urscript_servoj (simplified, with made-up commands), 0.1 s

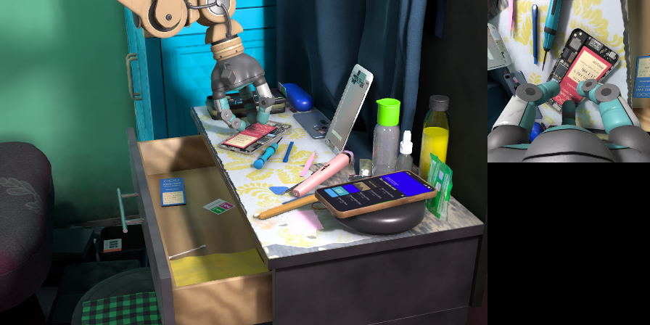R joints -61 66 130 -18 78 -122, 440 611 789, 36 3 -93, -93 -9 -36, 29, tips 0 -25 120, 21 12 120, -22 13 120. Torso joints 62. Camera 1159 -273 1224, -58 70 -42, 77 63 -3
servoj([-1.0678, 1.1438, 2.2690, -0.3094, 1.3690, -2.1335])
rq_move(199)
set_thumb([0.000, -0.025, 0.120])
set_index([0.021, 0.012, 0.120])
set_middle([-0.022, 0.013, 0.120])
set_torso([0.062])

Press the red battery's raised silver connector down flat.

servoj([-1.0683, 1.1460, 2.2712, -0.3089, 1.3692, -2.1320])
rq_move(198)
set_index([0.022, 0.012, 0.120])
